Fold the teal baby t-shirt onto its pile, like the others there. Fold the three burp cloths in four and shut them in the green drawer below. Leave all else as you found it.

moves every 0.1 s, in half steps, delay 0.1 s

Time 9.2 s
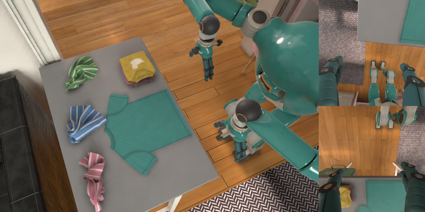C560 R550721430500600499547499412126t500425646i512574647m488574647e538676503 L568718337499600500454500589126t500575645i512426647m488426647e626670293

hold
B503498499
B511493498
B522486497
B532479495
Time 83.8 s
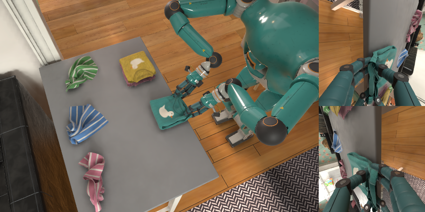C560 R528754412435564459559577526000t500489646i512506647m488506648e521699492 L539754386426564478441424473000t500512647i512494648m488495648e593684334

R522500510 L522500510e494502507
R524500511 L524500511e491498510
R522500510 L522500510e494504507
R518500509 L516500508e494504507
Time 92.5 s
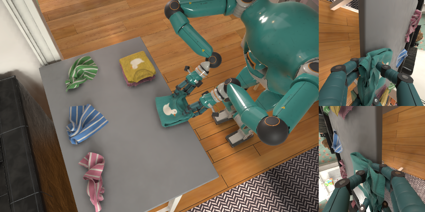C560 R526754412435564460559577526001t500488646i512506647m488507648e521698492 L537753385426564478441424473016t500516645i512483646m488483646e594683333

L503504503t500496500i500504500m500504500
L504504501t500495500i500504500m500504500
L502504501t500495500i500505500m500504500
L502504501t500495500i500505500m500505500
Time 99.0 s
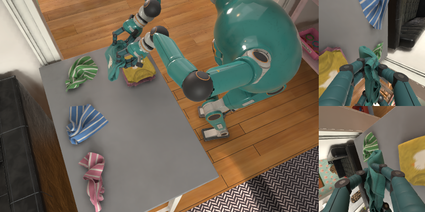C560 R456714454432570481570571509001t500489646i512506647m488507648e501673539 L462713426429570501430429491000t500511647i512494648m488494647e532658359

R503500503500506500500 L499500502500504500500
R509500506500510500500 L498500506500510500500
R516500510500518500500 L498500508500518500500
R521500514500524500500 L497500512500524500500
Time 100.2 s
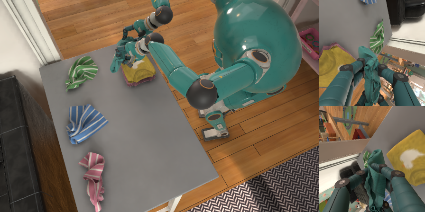C560 R468714461430571513567570476001t500489646i512506647m488507648e500667527 L461713435438571533433430524000t500511646i512494648m488494647e536661353

R526502511499528498500e508468469 L501502519501528498500
R524500511499530498500e510466472 L499502518499530498500
R525500509499530498500e510468470 L499502520499530498500
R525500507499530498500e510472472 L501500521499530498500
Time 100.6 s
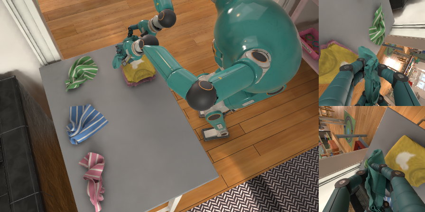C560 R474714464436572527561569462000t500489646i512506647m488507648e502660521 L461714439447572545438431538000t500511646i512494648m488494647e534663353

R524502504499530498500e513468466 L501502521499530498500
R522502502497530497500e513472466 L501502521499530498500
R523502500497528497500e514472469 L499502518499530498500
R521502499497528497500e514474469 L500504516499530498500
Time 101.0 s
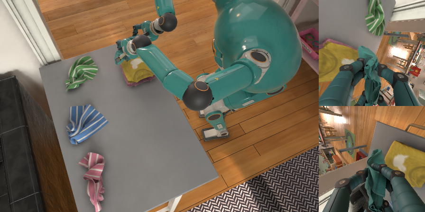C560 R479714465445574539553567448000t500489646i512506647m488507648e505654514 L462714443459574554447433551000t500511646i512494648m488494647e531667355

R519504497497528497500e515476467 L500504516498528499500
R518506496499528498500 L500504516498528499500
R516504496499526498500 L500506516496526499500
R514506495497522497500 L500506515497524497500
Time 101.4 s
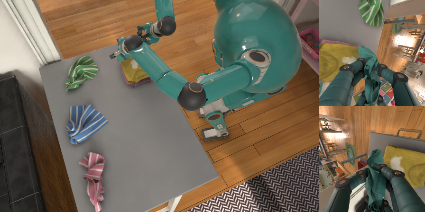C560 R483715465455575548542566437000t500489646i512506647m488507648e507652508 L462715447472575560458434562000t500511646i512494648m488494647e528671358

R509504496498516499500 L499504510499516498500
R504502499500510500500 L500502506500510500500t500472484
R502500499500506500500 L501502502
hold
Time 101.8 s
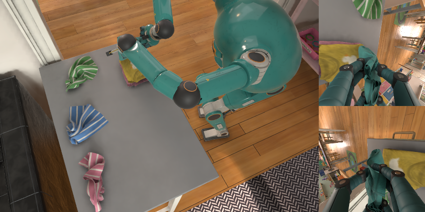C560 R485716464461576552536565433000t500489646i512506647m488507648e507653506 L462716449479576562465435568000t500510646i512494648m488494647e526673360

hold
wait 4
L502500499
hold
L500500500
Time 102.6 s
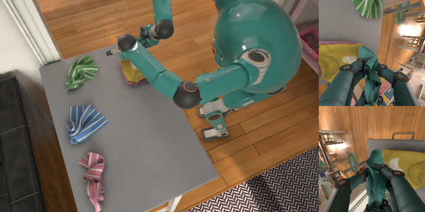C560 R485716464461576552535565432000t500490646i512506647m488507648e507653506 L462716449479576562464435567000t500510646i512494648m488494647e526673360

hold
hold
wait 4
R497506505 L497504505
R491510510 L493510511
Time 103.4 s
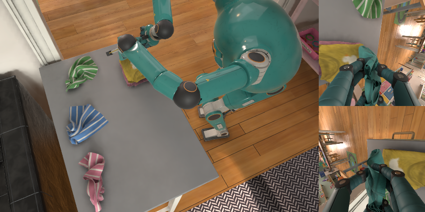C560 R485716464461576552535565432000t500490646i512506647m488507648e507653506 L462716449479576562464435567000t500510646i512494648m488494647e525673361

R488518513 L491518512
R489524511 L489524511
R495530505 L495530505
R501534498e496512493 L501534498
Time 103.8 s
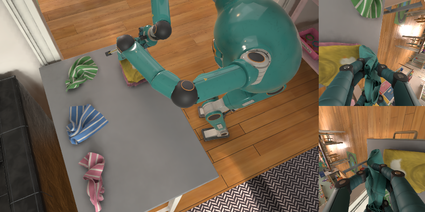C560 R483720467461576552535564432000t500490646i512506647m488507648e505656507 L460720452479576562464435568000t500510646i512494648m488494647e524676363

R504536491e503500480 L504536491
R507536487e507496475 L506536487
R508532486e504502476 L508534484
R508532484 L509532482
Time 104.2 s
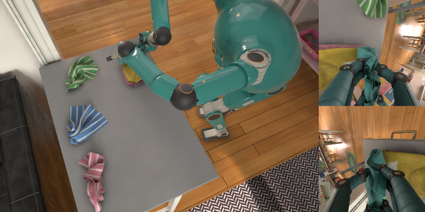C560 R484729464461576552535565432000t500490646i512506647m488507648e506656503 L461729449479576562464435568000t500510646i512494648m488494647e525679360

R511530480 L511530480
R512530478 L512528478
R512528476 L512528478
R512528478 L514530479e510506484
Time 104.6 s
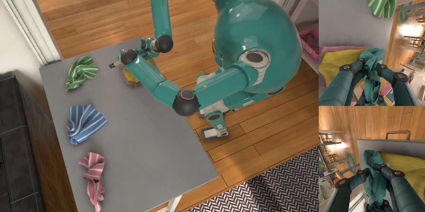C560 R487735460461576552535565432000t500490646i512506647m488507648e505660497 L464735445479576562464435568000t500510646i512494648m488494647e527682356

R512528478 L512528478
R514530479 L512528478
R511528480 L511528480
R508522484498498501500 L510522484
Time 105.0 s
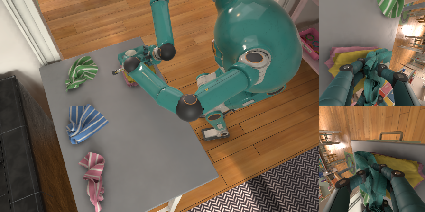C560 R489741456462576552535565432000t500490646i512506647m488507648e506665491 L466740441479576562464435567000t500510646i512494648m488494647e529684352

R507516487 L507518487
R506512493500500500500 L504512491
R501506496
hold
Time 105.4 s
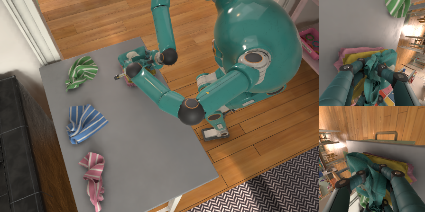C560 R491744454461576552535564432000t500490646i512506647m488507648e506667489 L467743438479576562465435567000t500511646i512494648m488494647e531685351

hold
hold
R501500498 L501502496
R503500497 L502502492
R504500493 L506500487
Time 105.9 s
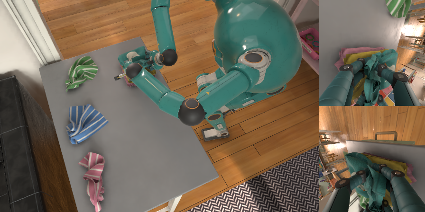C560 R491744453461576552535564432000t500490646i512506647m488507648e506667489 L467744438479576562465435568000t500511646i512494648m488494647e531685350

R504498493 L506500485
R504498493 L507500483
R504500493 L506500485
R502500492 L503500488
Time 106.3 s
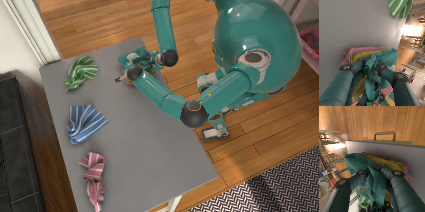C560 R492744452461576552535564432000t500490646i512506647m488507648e506667488 L469743435479576562464435568000t500511646i512494648m488494647e533685348

L502500492
R501500498
hold
hold
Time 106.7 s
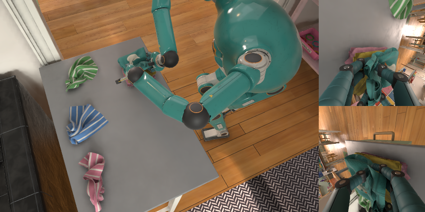C560 R492744451461576552535564432000t500490646i512506647m488507648e507667487 L469743433479576562464435568000t500510646i512494648m488494647e534685347

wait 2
R499498502t500524487i500481490m500480490 L499498502t500474485i500521489m500519489
R499498504t500512493i500493495m500493494 L497498503t500487492i500508494m500507494
R496496507t500494499i500510499m500510498 L497496505t500506498i500490498m500490499
R496496507t500485500i500518499m500517499 L496496507t500515500i500483499m500482500
R496494507t500483501i500518500m500518500 L496494507t500517501i500482500m500481501
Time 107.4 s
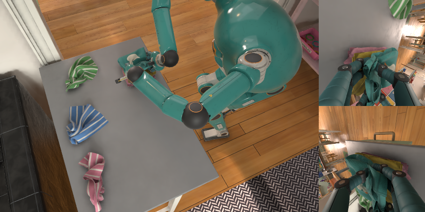C560 R491743452461576552535564432007t500487644i512512646m488512646e506666489 L469743434479576562464435568007t500513644i512488646m488489646e533685348

R497494505i500512501m500512501 L497494505m500488500
R497496503t500496500i500504500m500504500 L497496503t500504500i500495500m500496500
R499496502 L499498504i500498500
Rt500501500 L499498502
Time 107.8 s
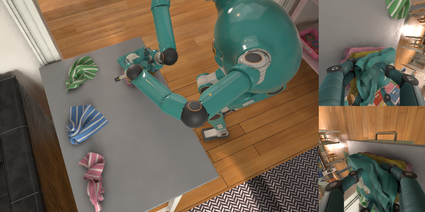C560 R491742453461576552535564432035t500473645i512525646m488526646e506666490 L468742435479576562464435568035t500527646i512474646m488475647e532684349

R499498502
R500498500 L501498498i500501500
R502498494 L503498495
R506498487e507494487 L507498489
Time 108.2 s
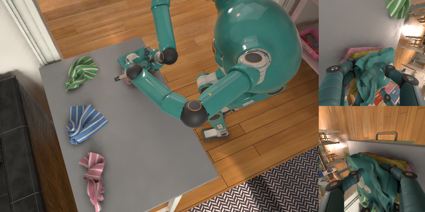C560 R491741453461576552535564432034t500474645i512525646m488525646e506665489 L468741435479576562464436568035t500527645i512474646m488475647e533684348

R511500482 L509498482
R515500475 L513498474
R516500471 L516500471
R514500471 L514500471
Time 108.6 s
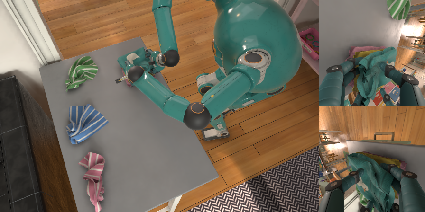C560 R494741448461576552535564432034t500474645i512525646m488525646e508666485 L471741430479576561464436568035t500527645i512475646m488475647e536684345

R513498473 L513498473
R513498473 L513498473
R515498473 L513500473
R515500473 L513500473
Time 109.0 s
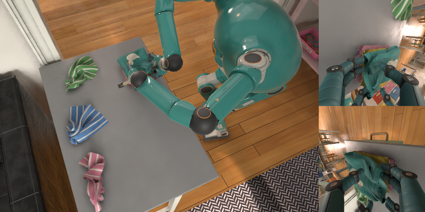C560 R496741443461576552535564432034t500474645i512525646m488525646e510667479 L474741425479576561464436568035t500527645i512475646m488475647e541684341

R515498473 L515498473e521490485
R516498471 L515498473
R514498471 L514498471
R513500473 L514498471
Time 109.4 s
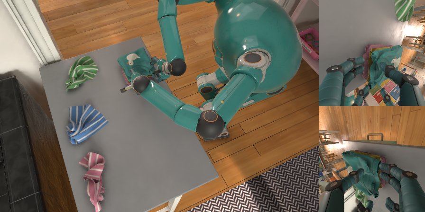C560 R500741436461576552535564432034t500474645i512525646m488525646e513669474 L477741419479576561465436568035t500527645i512475646m488475647e546682337

R513498474 L513498474
R511498480 L511500482
R506500487 L507500489
L502500494
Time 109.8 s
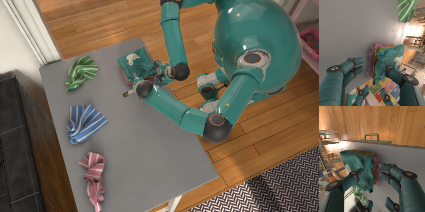C560 R502740432461576552535564432034t500474645i512525646m488525646e516670470 L479740414479576561465436568035t500527645i512475646m488475647e550682335

R500500500
hold
hold
B499501501
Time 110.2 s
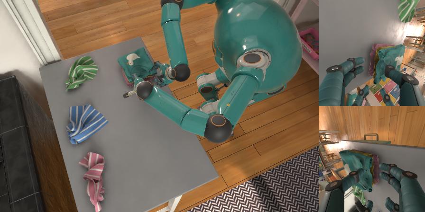C560 R502740431461576552535564432034t500474645i512525646m488525646e516670470 L479740414479576561465436568035t500527645i512475646m488475647e550682334

B493505509
B484511523
R505498497 B472519539
B463525551
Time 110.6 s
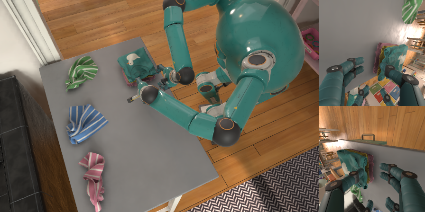C560 R511741421458576549540564434034t500474645i512525646m488525646e522670461 L489741402476576560460436566035t500527645i512475646m488475647e565682327

L505496497 B458528558
B456528560
B459526556
B466522546
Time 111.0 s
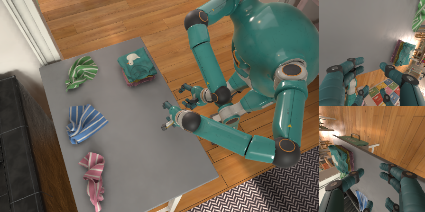C560 R544740393449576541551565443034t500474645i512525646m488525646e544670436 L526740370464576554449435557035t500527645i512475646m488475647e609682313

B477516533
B488508518
hold
hold
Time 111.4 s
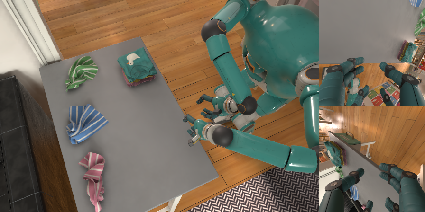C560 R552740387447576538554565446034t500474645i512525646m488525646e554670428 L536740364462576553446435554035t500527645i512475646m488475647e626682309

hold
hold
hold
hold
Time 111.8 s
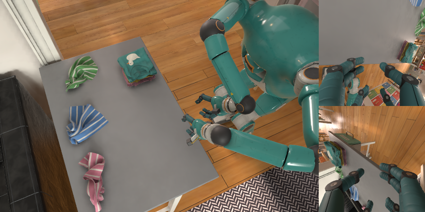C560 R551740388447576538554564446034t500474645i512525646m488525646e553670429 L535740364462576553446436554035t500527645i512475646m488475647e625682309

hold
R496508507501496498500 L504494491499496498500
R491516518499490496500t500504499i500498500m500497500e485482517 L510486478495490497500
R487526534498484491500t500501500i500499500m500499500e476472527 L516478465489484493500
R482534545499480487500t500504499i500497500m500497500 L522472456487478493500
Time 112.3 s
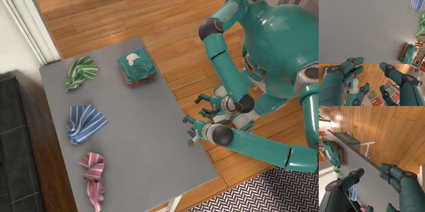C560 R550743390447577535558563448032t500476645i512524646m488524646e550667432 L536738361461578549442438553035t500527645i512475646m488475647e629679309

R480542553500476485500t500499500i500500501m500500501 L522470454486474490500
R477546554499476487500 L521468454484472490500
R475548555499476487500t500498501i500501500m500501500 L519468460484472490500
R475548555499474487500e445518558 L517470465485474488500
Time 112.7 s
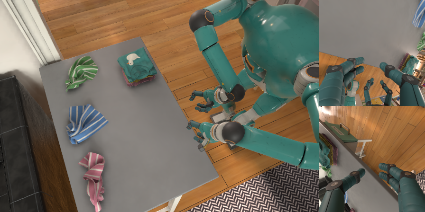C560 R545753403450583524573556460032t500475645i512524647m488524647e539668442 L542731350459586530427449545035t500527645i512475646m488475647e635673309

R476550558500472492500e450520557 L513472473487472486500
R476554558501472498500e464520544 L509472480489472487500
R476560558502472507500 L508472486491472485500
R478566558502472515500 L505472489494470484500
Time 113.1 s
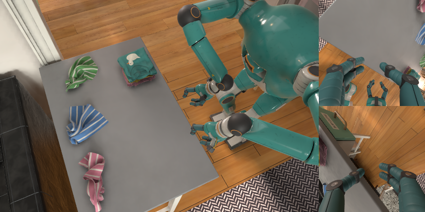C560 R540763413449584515580554474032t500475646i512524646m488524647e531672452 L544726345462591516416459534035t500527645i512475646m488475647e635670310

R478570560504470518500 L503472490494470482500
R475566562504470518500 L503472490494470482500
R474560566503470519500 L504476493496470482500
R476552568501470519500 L504478493496470482500
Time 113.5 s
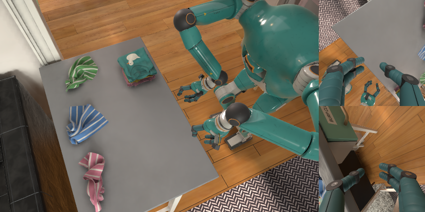C560 R535778426436577504576564493032t500475646i512524646m488524647e528681453 L545720343472596506405471515035t500527645i512475646m488475647e629667312

R475538570501470519500e480548530 L502482494498470485500
R471526577499470520500e468558560 L502484494498468485500
R469520585496472522500e462568587 L502486492500466485500
R467518593494472523500e464566606 L502488492501466488500
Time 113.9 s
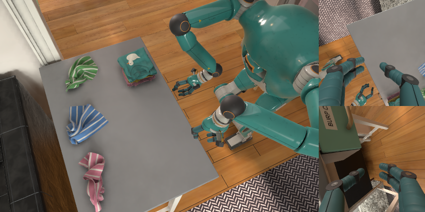C560 R528786444425565487564576511032t500475646i512524646m488524647e522693465 L546716341484599499402484489035t500527645i512475646m488475647e624664314

R467514593494474523500e471560625 L502490494501468488500
R469512593492474521500e479552666 L503490495501468488500
R469510587492474521500e497542683 L501492496503470488500
R466506580494478523500e514528675 L501492498503472488500
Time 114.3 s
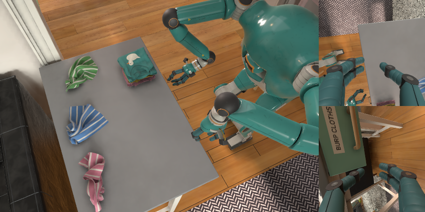C560 R522788462420554472551584517032t500475646i512524646m488524647e518704498 L547714339491600498406491468035t500527645i512475646m488475647e620663315

R468500566492486523500e524516637 L500494500503484490500
R468496558491494520500e526508604 L499494498502494494500
R469492548491498518500e525504577 L498496499501500496500
R473492538494498515500e522500559 L500496500501500496500
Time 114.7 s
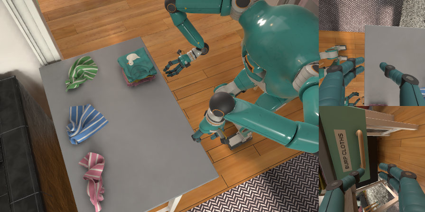C560 R515787476416539463535592516032t500475646i512524646m488524647e523707522 L547713339498600499409497459035t500527645i512475646m488475647e618662317

R481494526495498511500e516500540 L500498500501500496500
R486496515496500507500e512502526
R492498506 L500500500501500498500
hold
